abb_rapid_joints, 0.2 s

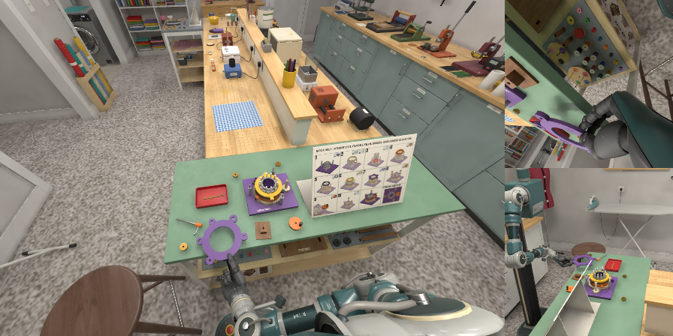R joints 11 29 -95 106 -55 -72 -83, 313 30 42, 96 25 15, 14 5 -99, 0, tips 15 40 124, 24 53 125, 7 54 125, -10 40 59, -21 39 53. Torso joints 873. Base. Head -10 50. Camera 127 -16 731, 63 -11 -77, -18 -98 0
MoveAbsJ [11.0,29.2,-95.0,106.0,-55.4,-72.3,-82.6], vmax, fine, tool0;
g_MoveTo 0.0;
Set_thumb [15.2,39.6,123.7];
Set_index [23.9,53.5,125.3];
Set_middle [6.7,54.3,124.5];
Set_ring [-9.7,39.8,58.9];
Set_little [-21.1,39.3,53.0];
Set_torso [873.5];
Set_base [0.0,0.0,0.0];
Set_head [-10.1,50.0];

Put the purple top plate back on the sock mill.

MoveAbsJ [11.0,29.1,-95.1,105.7,-56.0,-72.3,-82.3], vmax, fine, tool0;
Set_thumb [24.1,87.1,88.9];
Set_index [16.9,27.7,110.1];
Set_middle [3.6,29.9,108.4];
Set_ring [-9.8,40.4,58.1];
Set_little [-21.1,40.3,51.7];
Set_base [-0.1,0.1,0.0];
Set_head [-10.0,50.0];
